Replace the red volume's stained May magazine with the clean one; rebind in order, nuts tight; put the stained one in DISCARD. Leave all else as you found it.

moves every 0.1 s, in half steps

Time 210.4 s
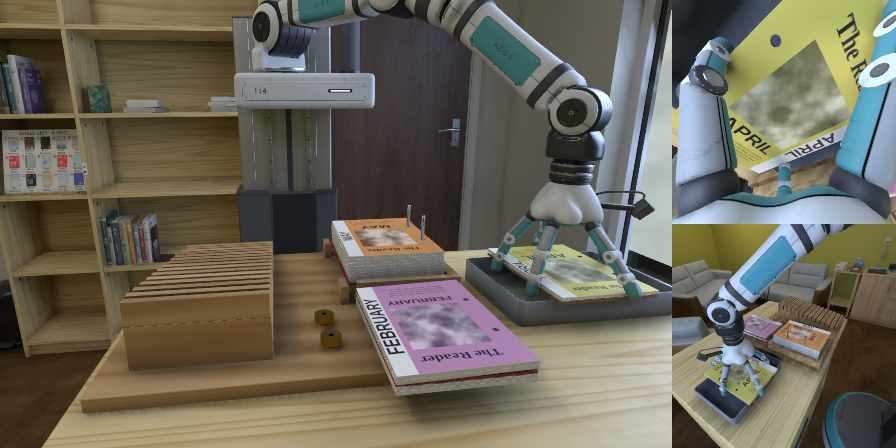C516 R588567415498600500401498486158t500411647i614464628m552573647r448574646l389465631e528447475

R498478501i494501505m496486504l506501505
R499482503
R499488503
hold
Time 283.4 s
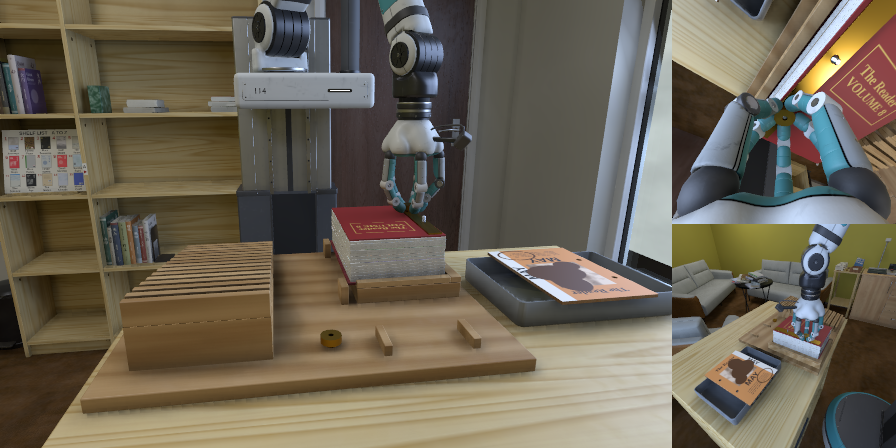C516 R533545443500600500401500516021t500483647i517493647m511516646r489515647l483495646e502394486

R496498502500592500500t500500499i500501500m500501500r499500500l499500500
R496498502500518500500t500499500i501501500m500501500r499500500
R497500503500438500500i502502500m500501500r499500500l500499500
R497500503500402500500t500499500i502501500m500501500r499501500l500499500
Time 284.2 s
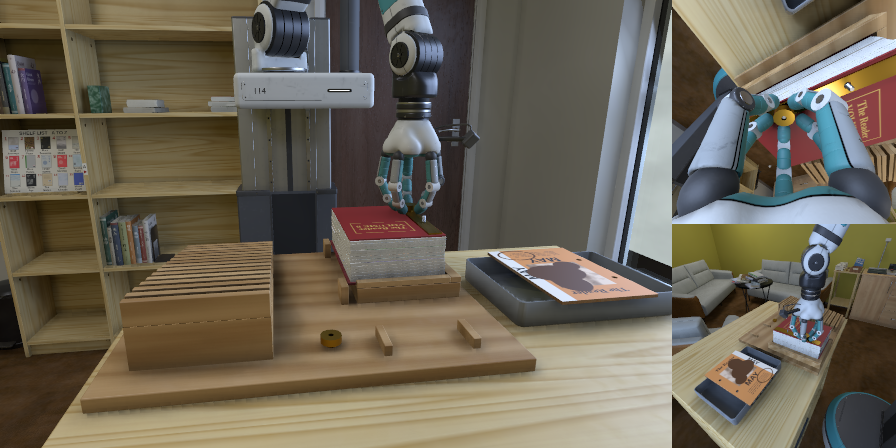C516 R532545443500600500407499462033t500476647i522492646m514520647r485520647l478493646e502394486

R499498503500394500500t500499500i503500500r500499500
R499498503500396500500i500501500m502497500l499500500
R500498500499396498500t500501500i499501500m502496500l501500500
R504498498501394497500t500501500m506493500
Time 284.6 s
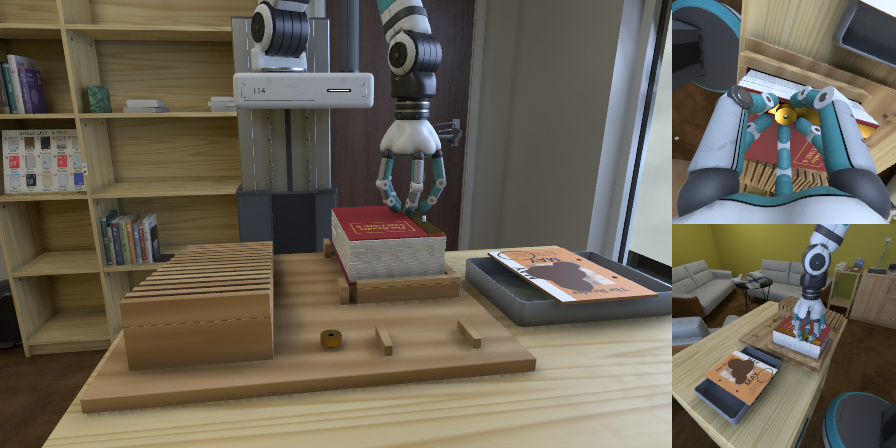C516 R532544443500600499462499408033t500475647i524492646m512522647r485520647l476493646e502394486

R501500502502394499500m502496500r501499500
R496498502500394500500i499500500m502498500r501500500
R495498502500394500500
R498498501500394500500
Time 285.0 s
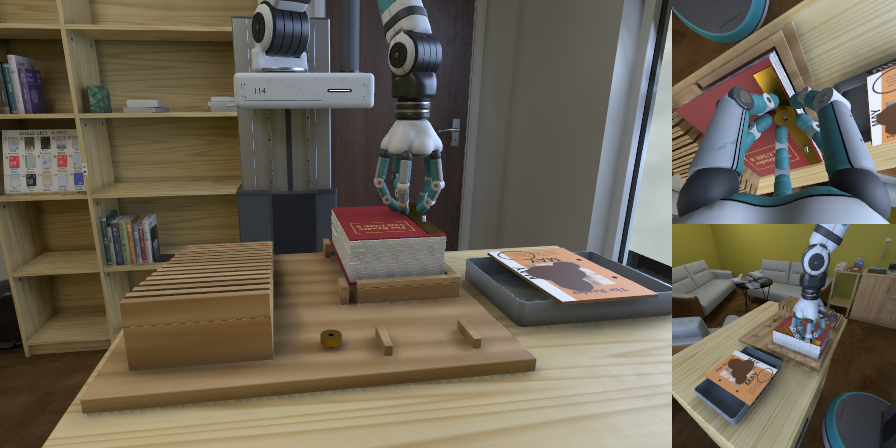C516 R532545444500600500540500408032t500476647i523493646m514519646r481517647l477493646e502394486

R502498499499394498500m500501500r504502499
R504498500499394498500r508505500
R504498500499394498500r512509500
R499498503500394500500r504504500
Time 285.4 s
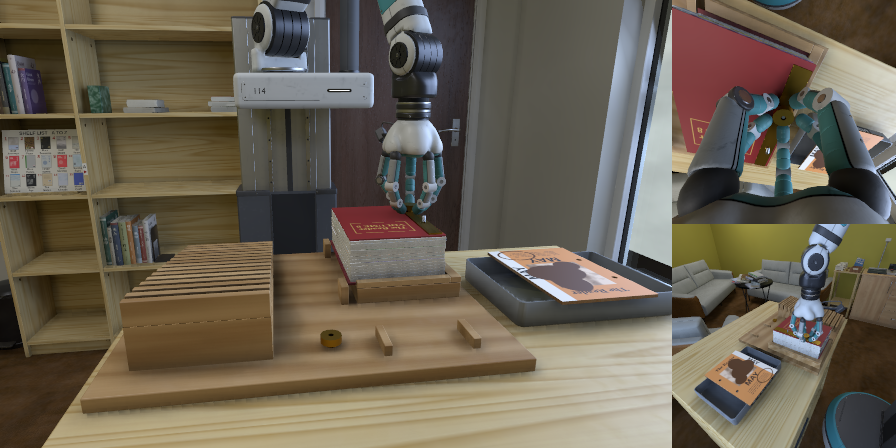C516 R533545443500600500593500464031t500476647i523493646m514519646r486519646l477493646e502394486

R496498502500394500500
R498498501499394498500r498500500
R500498500499394498500l499504500
R502498499499394498500
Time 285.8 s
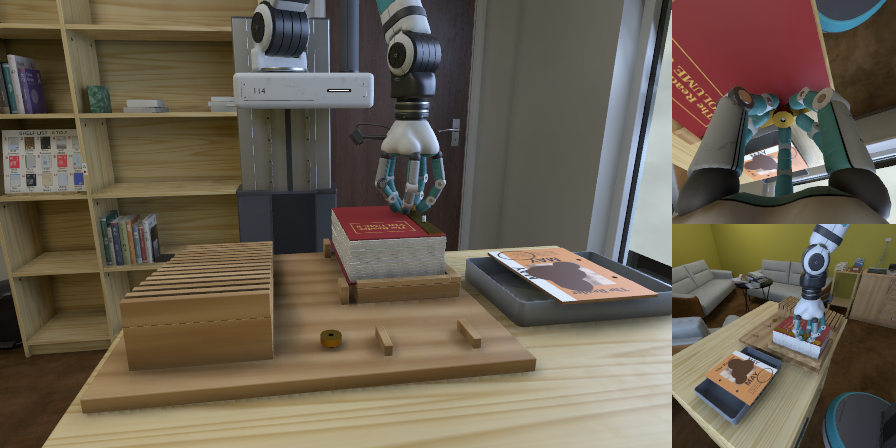C516 R531545444500600501591500542032t500476647i523493646m514519646r486520646l481483646e502394485

R504498498499394498500l496510501
R499498503500396500500l498504500
R496498502500396500500
R496498502499394498500
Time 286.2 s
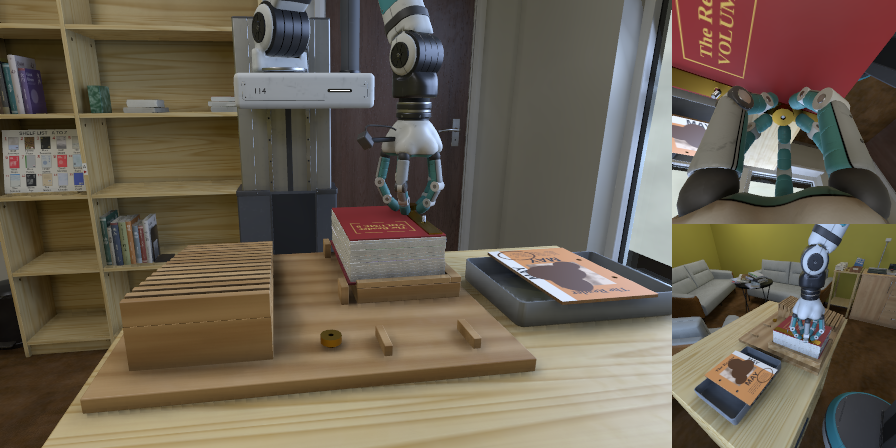C516 R532545444499600501534499594033t500474647i523493646m514519646r486520646l477493646e502394485

R502498499499394498500i496501500m498497500r501497500l503501500
R510498498499394498500m498496500r502497500l500501500
R515500500499418498500i495502500m498496500l502502499
R515502504499460498500i496501500m497496500r501499500
